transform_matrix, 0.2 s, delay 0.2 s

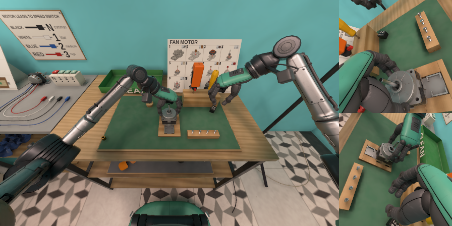R 485 -199 154, 0 0 -100, 25 97 0, 20, tips 15 29 124, 23 64 125, 6 64 125, -10 40 66, -21 39 59. L 500 2 77, 0 0 -100, -24 97 0, 57, tips 15 -10 124, 24 -82 125, 6 -81 125, -10 -42 56, -22 -42 51. Base. Head 0 39. Camera 149 0 454, 68 0 -74, 0 -100 0
right matrix: -0.968 0.252 0.001 0.485 0.252 0.968 0.002 -0.199 0.000 0.002 -1.000 0.154; gripper: 0.020; thumb: 0.015 0.029 0.124; index: 0.023 0.064 0.125; middle: 0.006 0.064 0.125; ring: -0.010 0.040 0.066; little: -0.021 0.039 0.059
left matrix: -0.970 -0.243 -0.004 0.500 -0.243 0.970 -0.002 0.002 0.005 0.000 -1.000 0.077; gripper: 0.057; thumb: 0.015 -0.010 0.124; index: 0.024 -0.082 0.125; middle: 0.006 -0.081 0.125; ring: -0.010 -0.042 0.056; little: -0.022 -0.042 0.051
base: 0.000 0.000 0.000
head: 0.002 0.682

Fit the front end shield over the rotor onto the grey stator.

right matrix: -0.968 0.252 0.001 0.485 0.252 0.968 0.002 -0.198 0.000 0.002 -1.000 0.154; index: 0.024 0.065 0.126; middle: 0.006 0.065 0.125; ring: -0.010 0.041 0.065
left matrix: -0.970 -0.243 -0.003 0.500 -0.243 0.970 -0.002 0.002 0.004 -0.001 -1.000 0.072; gripper: 0.062; thumb: 0.015 -0.006 0.124; index: 0.024 -0.085 0.125; middle: 0.006 -0.084 0.126; ring: -0.011 -0.042 0.056
